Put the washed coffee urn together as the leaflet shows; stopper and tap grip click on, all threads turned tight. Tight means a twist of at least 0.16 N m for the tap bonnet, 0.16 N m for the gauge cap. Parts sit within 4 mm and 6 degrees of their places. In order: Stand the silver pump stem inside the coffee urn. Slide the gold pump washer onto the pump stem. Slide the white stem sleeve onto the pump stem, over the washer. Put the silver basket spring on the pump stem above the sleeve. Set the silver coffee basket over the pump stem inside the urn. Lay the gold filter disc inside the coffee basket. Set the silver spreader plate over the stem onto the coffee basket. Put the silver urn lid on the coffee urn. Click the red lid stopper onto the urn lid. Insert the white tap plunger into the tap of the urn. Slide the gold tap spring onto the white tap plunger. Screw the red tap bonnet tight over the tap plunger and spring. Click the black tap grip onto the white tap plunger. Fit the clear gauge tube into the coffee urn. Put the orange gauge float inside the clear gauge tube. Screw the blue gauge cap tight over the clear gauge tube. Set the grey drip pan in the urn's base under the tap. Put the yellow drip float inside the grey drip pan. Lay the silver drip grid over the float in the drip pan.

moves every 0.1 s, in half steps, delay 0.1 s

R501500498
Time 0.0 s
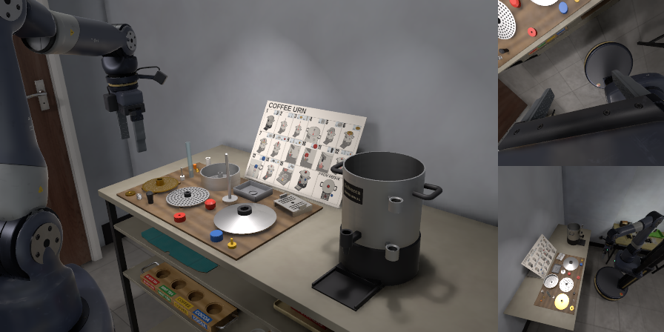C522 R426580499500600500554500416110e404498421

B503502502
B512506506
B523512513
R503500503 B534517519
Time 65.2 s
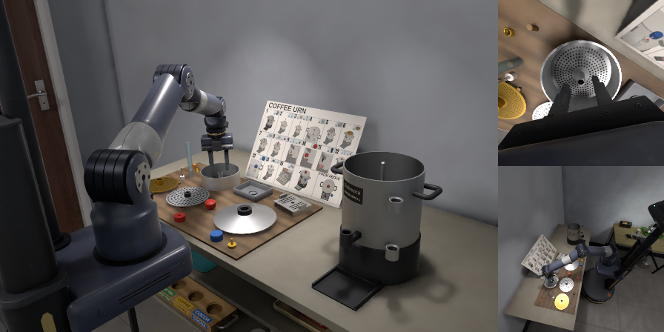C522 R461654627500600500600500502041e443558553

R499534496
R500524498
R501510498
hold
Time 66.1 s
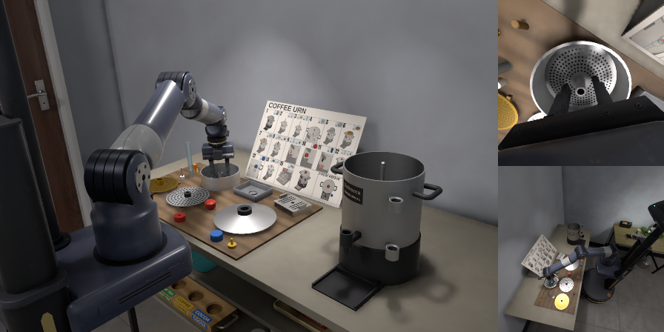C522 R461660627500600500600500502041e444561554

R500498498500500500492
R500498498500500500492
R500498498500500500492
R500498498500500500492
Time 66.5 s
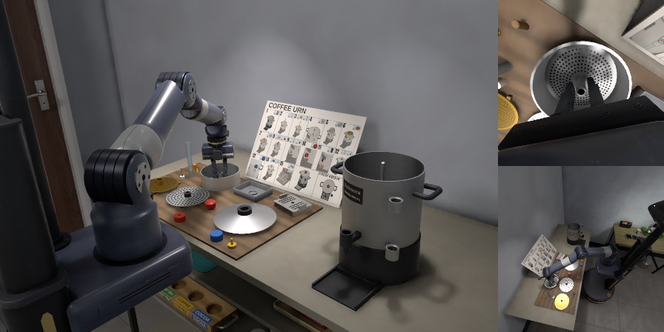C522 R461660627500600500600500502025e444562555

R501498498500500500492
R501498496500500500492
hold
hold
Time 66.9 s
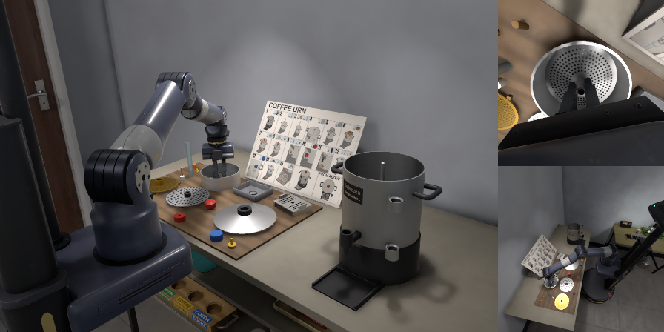C522 R461660627500600500600500502016e444562555

R500498498502500500493
hold
hold
hold
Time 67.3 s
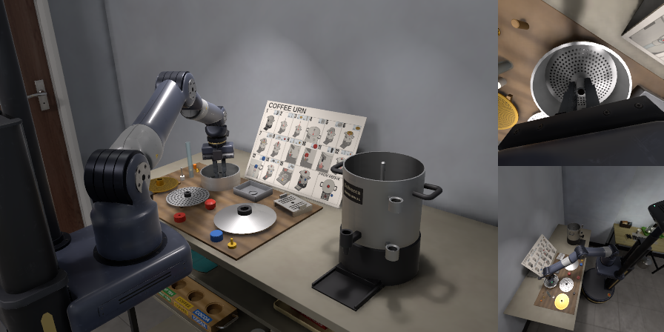C522 R461660627500600500600500502016e444561554

hold
R500466498
R501430498
R511404485
R525402469
R543418448499500502500
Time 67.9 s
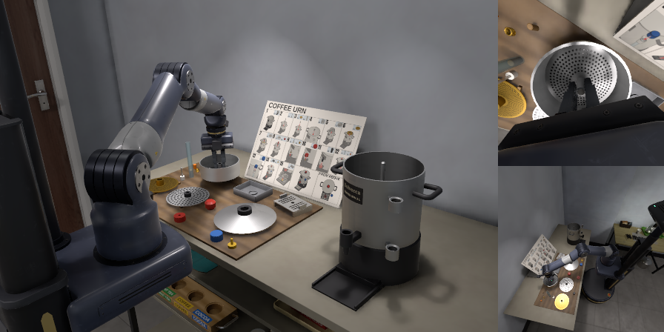C522 R462645625500600501600500502016e444549549

R556438428
R565452420
R566452418
R564456418
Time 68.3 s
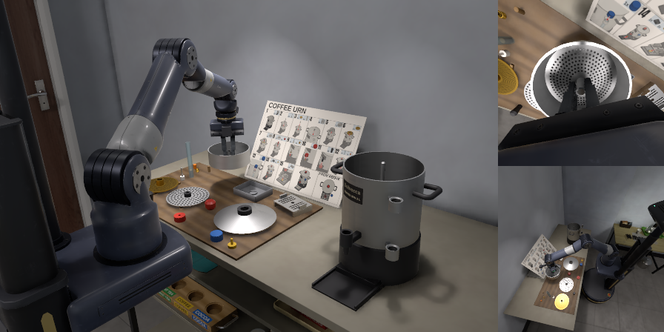C522 R475632611499600500600501502016e450534538

R568454417
R567456420
R566456418
R566456418
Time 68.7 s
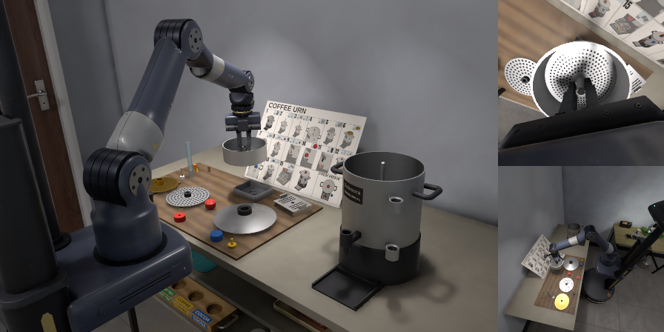C522 R488624595499600500600501502016e454525529

R567456420
R568456417
R565458420
R565456420
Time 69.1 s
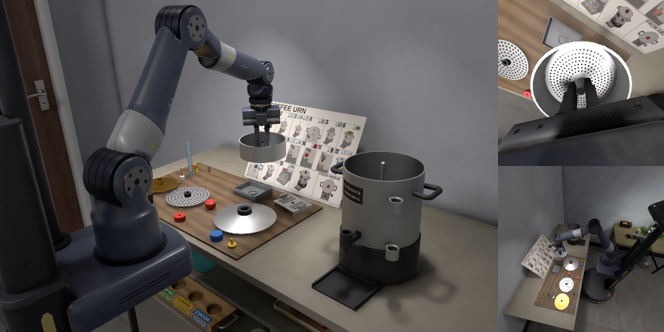C522 R504614575499600500600501502016e459516514

R566454418
R568456417
R566456418
R565456420
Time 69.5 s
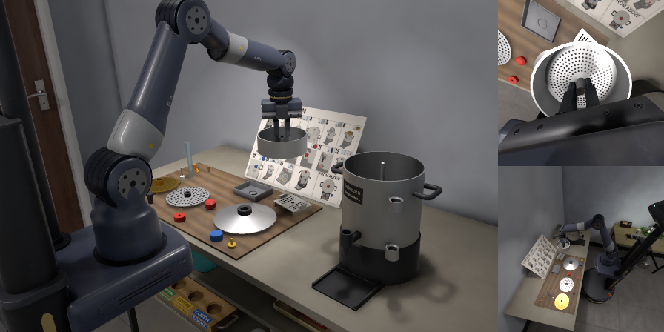C522 R519605558499600500600501502016e463513504

R567456420
R566458418
R566456418
R567456420
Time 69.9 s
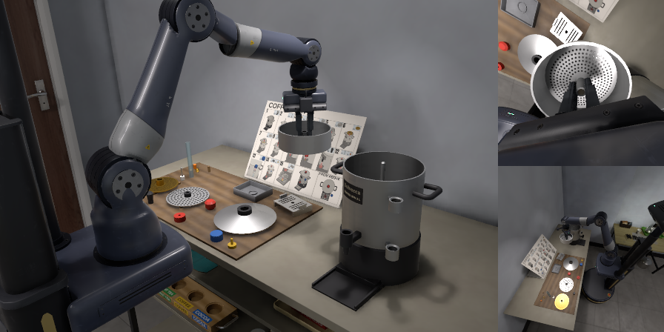C522 R531597543499600500600501502016e465512497

R567456420
R567456420
R565458420
R565460420
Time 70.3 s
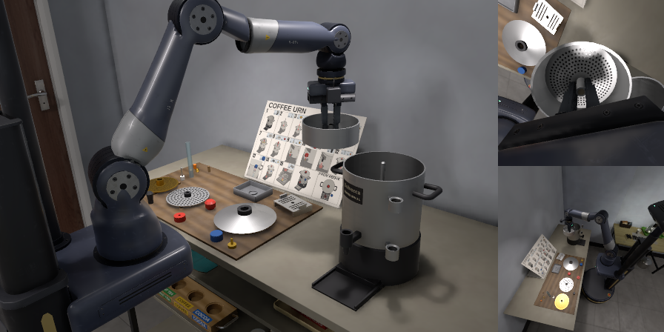C522 R546587525499600500600501502016e471513491

R567458420
R566458418
R565466420
R557500430
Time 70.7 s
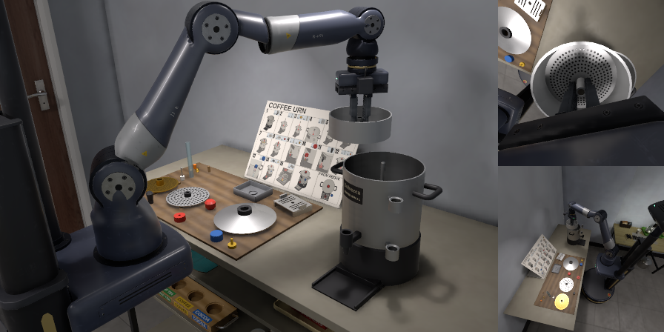C522 R563577505499600500600501502016e483519483

R544536444
R523550468
R507544488
R500526498
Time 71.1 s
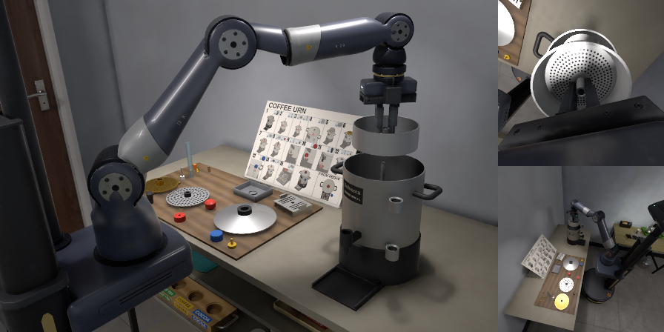C522 R571583496499600500600501502016e488524481

R498506500
hold
hold
hold
hold
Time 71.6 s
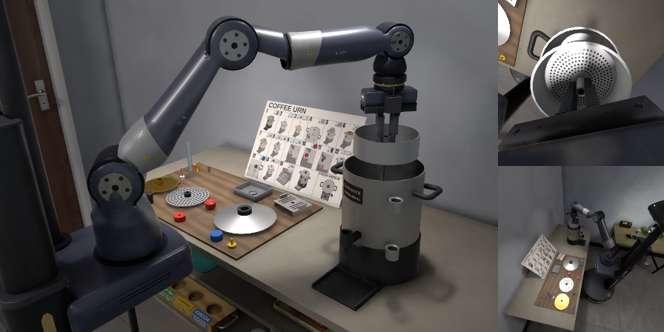C522 R571587495500600500600500502016e488524481

hold
R496498501
R494498501
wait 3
R498514499
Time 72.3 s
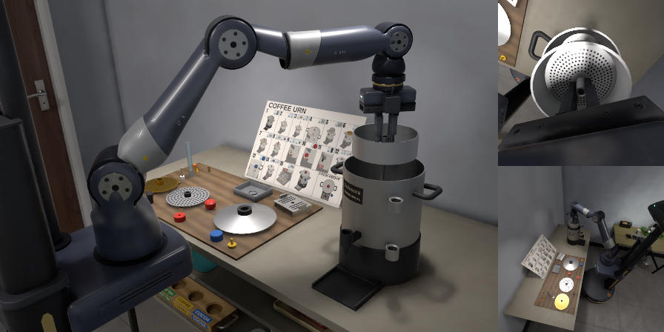C522 R571587496500600500600500502016e488523481

R498528499
R498528499
R498522499
R498530499
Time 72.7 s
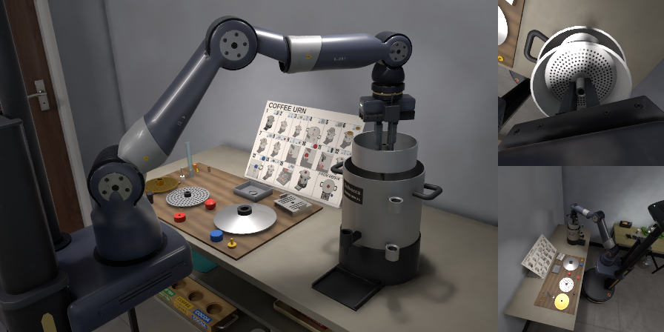C522 R571592496500600500600500502016e488524481

R498540499
R498548499
R498552500
R498552500
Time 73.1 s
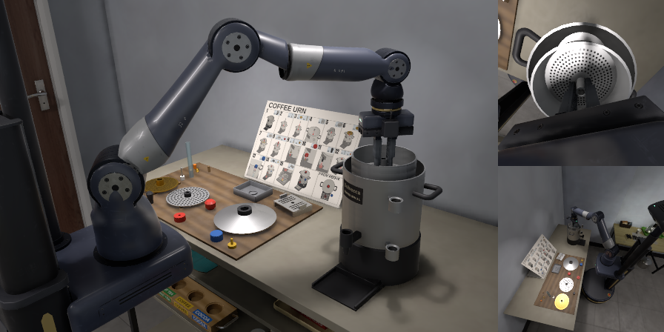C522 R570604496500600500600500502016e490526481

R498546499
R498534499
R498522499
R498510500
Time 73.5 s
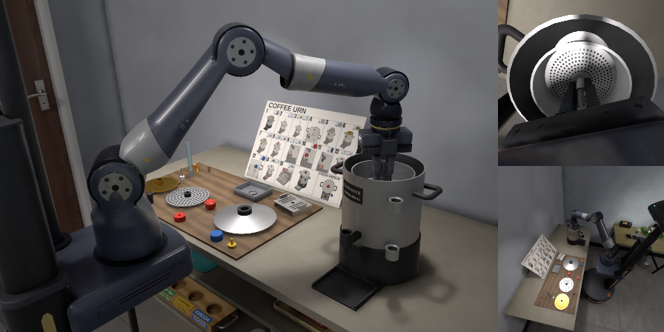C522 R571611496500600500600500502016e491527481

hold
hold
hold
R498498499500500500517
hold
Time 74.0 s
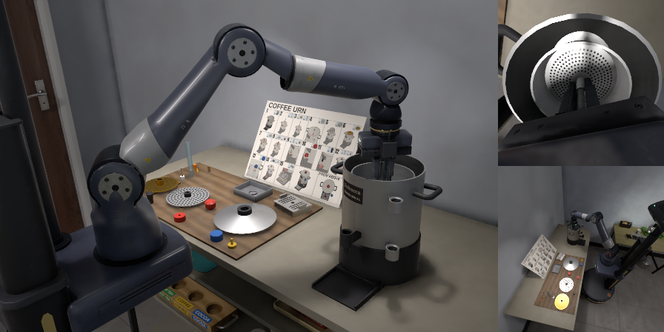C522 R571612496500600500600500502016e491528482

hold
hold
hold
hold
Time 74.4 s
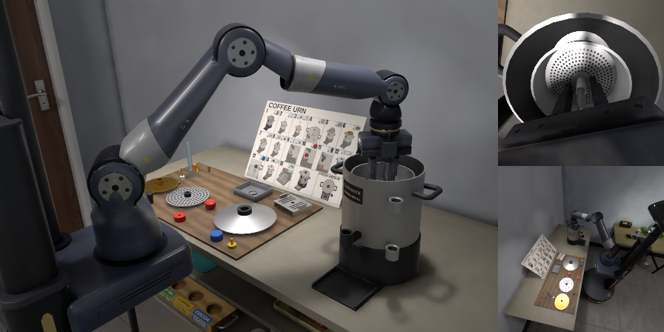C522 R570612496500600500600500502033e491528482

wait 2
R500468500
R500434500
R498408499
R494402501500500500519
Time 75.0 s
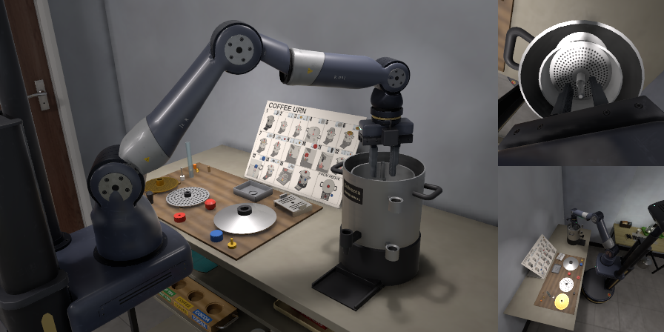C522 R571603496500600500600500502033e490526481

R481416513
R462444528
R439480546
R422512558
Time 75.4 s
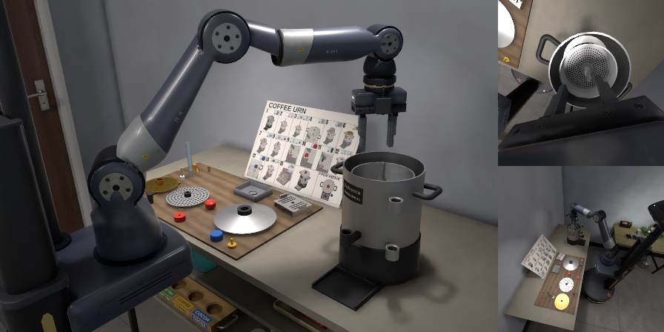C522 R563588502500600500600500502052e482518483

R413528565
R415530564
R416528562502500500500
R418528561
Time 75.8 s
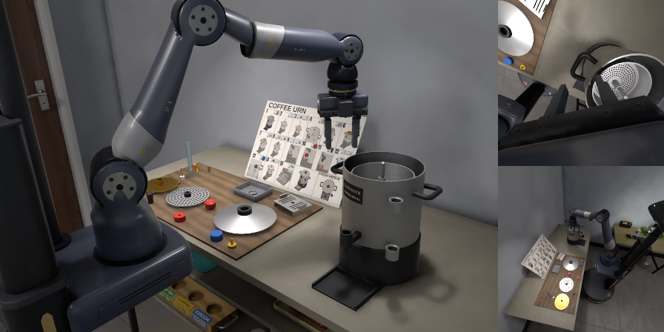C522 R547594514500600500600500502052e472512486

R416528562
R418528561
R418528561
R418528561
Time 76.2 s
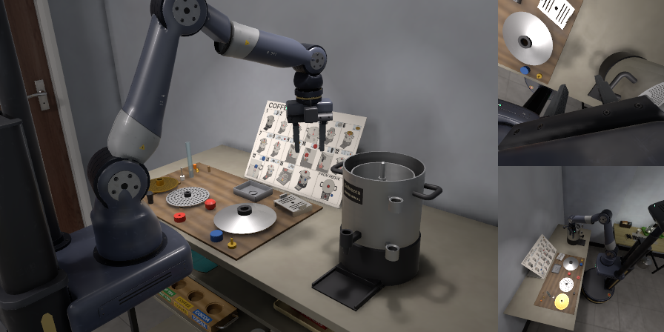C522 R527601530500600500600500502052e461507491

R416530562
R418528561
R418528561
R416530562
